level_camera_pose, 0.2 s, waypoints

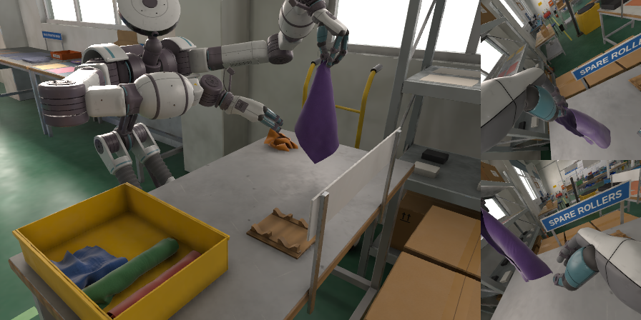R 118 394 1168, 69 58 43, 52 0 -85, 30, tips 21 33 153, 30 83 155, 6 84 155. L 305 192 1224, -1 100 0, -83 0 56, 0, tips 20 -50 154, 32 -63 155, 5 -63 154. Base. Camera 1465, 0 42 91, 100 -1 0
R530598542569558543552500415030t500500500i500500500m500500500 L576548556499600500417500556000t500500500i500500500m500500500 B500500500

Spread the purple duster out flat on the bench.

L577548556500600500411500545000t505468487i496522490m501509495
